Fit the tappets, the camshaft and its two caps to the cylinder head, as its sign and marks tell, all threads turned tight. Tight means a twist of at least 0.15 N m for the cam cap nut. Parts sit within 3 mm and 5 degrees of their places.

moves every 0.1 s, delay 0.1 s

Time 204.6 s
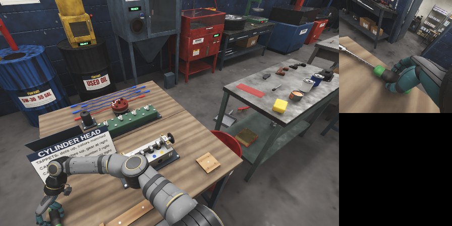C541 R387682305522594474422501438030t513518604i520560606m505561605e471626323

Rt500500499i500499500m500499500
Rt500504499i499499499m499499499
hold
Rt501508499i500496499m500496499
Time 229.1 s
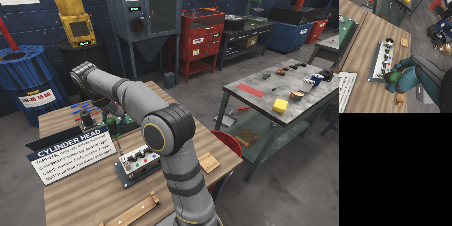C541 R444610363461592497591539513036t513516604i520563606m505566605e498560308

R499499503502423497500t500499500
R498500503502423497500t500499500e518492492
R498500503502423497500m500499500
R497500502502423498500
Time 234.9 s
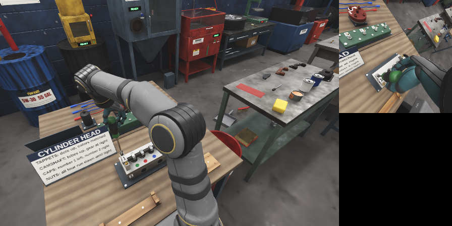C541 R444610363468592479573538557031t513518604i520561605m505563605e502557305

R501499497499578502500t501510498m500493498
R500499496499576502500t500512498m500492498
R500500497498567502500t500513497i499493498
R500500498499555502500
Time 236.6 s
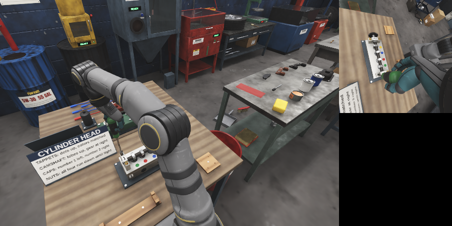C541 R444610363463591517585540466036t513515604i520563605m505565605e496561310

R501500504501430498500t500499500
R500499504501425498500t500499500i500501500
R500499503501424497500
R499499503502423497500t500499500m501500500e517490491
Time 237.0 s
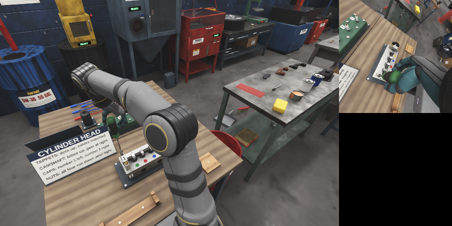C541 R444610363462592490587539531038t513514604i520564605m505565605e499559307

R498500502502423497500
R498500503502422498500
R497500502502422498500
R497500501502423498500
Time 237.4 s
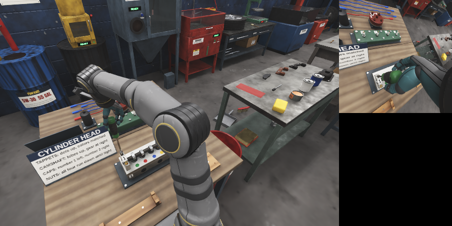C541 R444611363483593468537536585039t513514604i520565605m506565605e504556305

R497500500502423498500e515501505
R497499500502423498500
R498500500502422498500
R498499499502422498500
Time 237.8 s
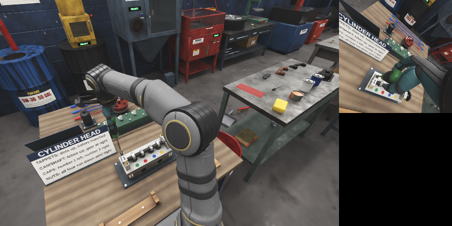C541 R449609362514594468463535586039t513514604i520565605m506565605e514554304

R498500498502422498500e513514526
R499499498502423498500
R500500498501423498500
R500499498501423498500
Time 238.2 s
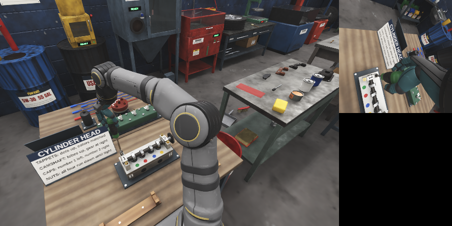C541 R443611363534593490412536533039t513514604i520565605m506565605e512559312

R501500497501423498500
R501500497501422498500e494526527
R502500497501422498500
R503500498501422498500
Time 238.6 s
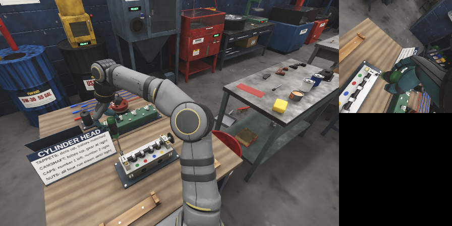C541 R443611363532592520417538459039t513514604i520565605m506565605e512566321

R503500499501423498500
R504500499501423498500
R504500499501423498500
R504500500501424498500e488512507
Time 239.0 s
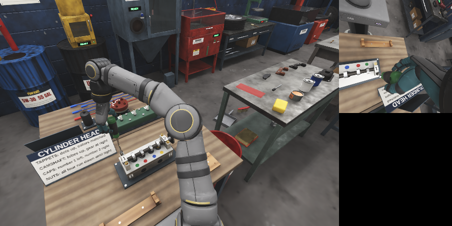C541 R444611363508592539474540412039t513514604i520565605m506565605e508572326

R503501500501433498500
R502500501501445498500
R502500501501464499500
R501499501500480499500
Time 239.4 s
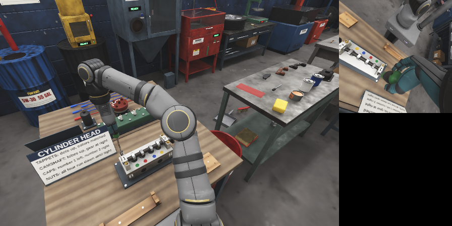C541 R444611363482591537537541417039t513514604i520565605m506565605e505575328

hold
R500500500
hold
hold
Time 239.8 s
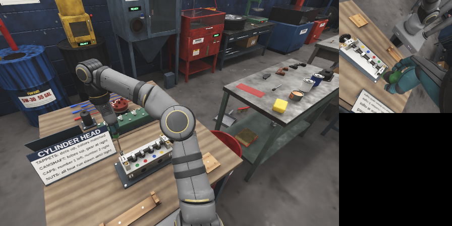C541 R444611363479591535547541421039t513514604i520565605m506565605e504576328

R501500500500502500500t500503500i500498500m500497500
R500499500500506500500t500505500i500495500m500495500
R500499500500516501500m500495500
R499499500500529501500t500499500i500495500m500495500
R498499500500546502500t500505499i499499500m500498499
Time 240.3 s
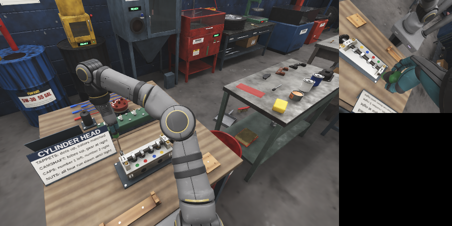C541 R444611363481591536542541419034t513516604i520562605m506562606e504575328

R497499500499560502500t501511498i499497499m499496498
R497499500499570502500t501517497i499495499m499495498e511493497
R497499501498575502500m500493498
R497499502498577503500i499492499m500492498
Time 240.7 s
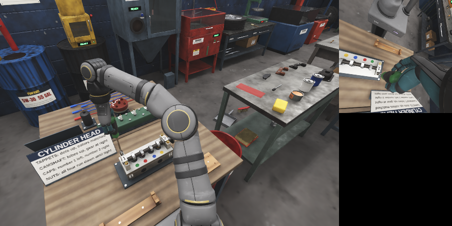C541 R443611363501591541493541409032t513518604i520562605m505562605e506574327

R497499502498577503500m500491497
R498499503498577503500
R499499503499577503500
R499499504499577503500e511477476
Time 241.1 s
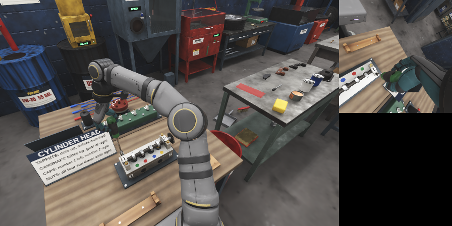C541 R443611363528592527428538442031t513519604i520562605m505562605e511569324

R500499504499578503500
R500499504498578503500
R501499504498578503500
R502499504499577503500
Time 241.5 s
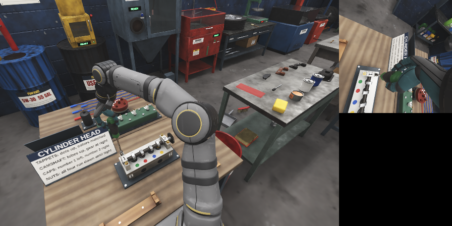C541 R444611363536593498408536514030t512519604i520561605m505561605e513562316

R503499504499577503500
R503499503499577503500
R503499503499577503500e488492483
R504499502499578503500
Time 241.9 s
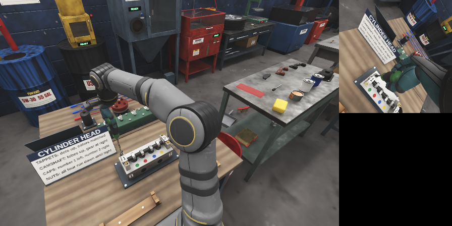C541 R444611363521594472446535576030t512519604i520561605m505561605e510556307

R504499501499578502500
R504499501499578502500
R504499500499578502500
R504499499499578502500
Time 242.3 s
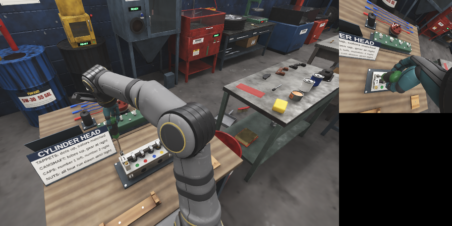C541 R444611363491593465518536591030t512519604i520561605m505561605e506555304

R503499498499577502500e485508509
R503499497499577502500
R502500497499577502500
R501500497499578502500
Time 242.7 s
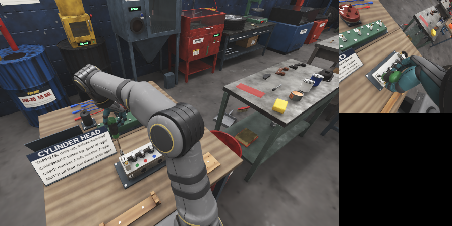C541 R444611363466592482578538549031t512518604i520561606m505562605e501557306

R500499496498576502500
R500499497498567502500
R500499498499555501500
R500499499499537501500
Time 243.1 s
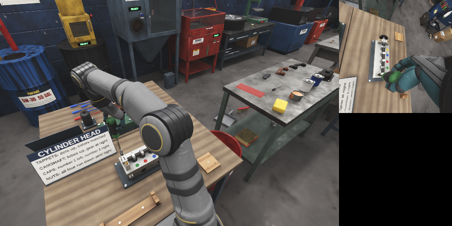C541 R444611363461592512589540478031t512518604i520561606m505562605e496560309

hold
hold
Rt502514497m500492499
hold
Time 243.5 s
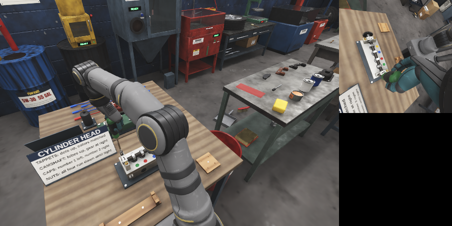C541 R444611363467592522577540451031t512518604i520561606m505562605e495562310

hold
hold
R500500501501498501500t501511498i499494499m500494499
R500500501501494500500t500504500i500498500m500498500
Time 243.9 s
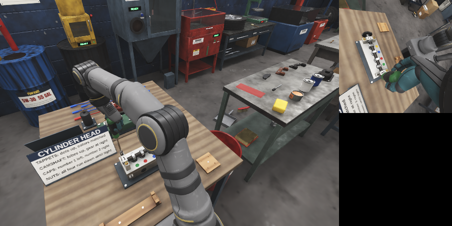C541 R444611363467592522577540450031t513518604i520561606m505562605e495562310

R501500501501484500500t500499500i500501500m500501500
R501499502501471500500t500499500i500501500e507497498
R501499503501454499500t500498500i500502500m500502500
R501499504501440499500t500498500i500502500m500503500
